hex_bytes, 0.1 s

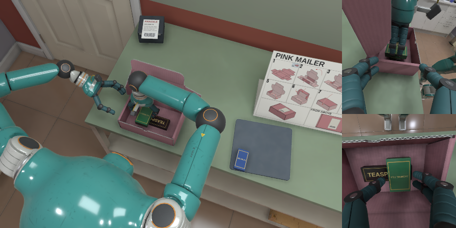R -135 1164 583, 0 100 -1, -94 0 35, 59, tips 0 -38 145, 12 37 147, -12 37 147. L -245 1126 615, 79 52 -32, -31 -10 -94, 88, tips 0 53 145, 12 -52 146, -12 -52 146. Base. Camera 1232, -2 90 44, 100 2 0

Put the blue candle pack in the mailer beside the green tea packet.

81975575E80080080090F8008008008008008008008008008008008008008008004E3800800800800800800800800800800800800
